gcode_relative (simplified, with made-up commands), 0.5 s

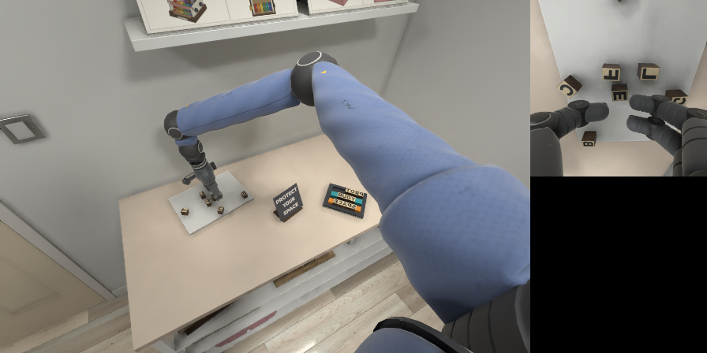R 844 -47 55, 7 -18 -98, 97 24 3, 24, tips 0 -24 159, 15 23 160, -15 22 159. Camera 136 -29 813, 67 -23 -70, -32 -95 0

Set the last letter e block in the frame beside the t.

G91 G1 X0.1 Y1.2 Z-5.6 A-0.1 B0.2 C-0.5 S23.8
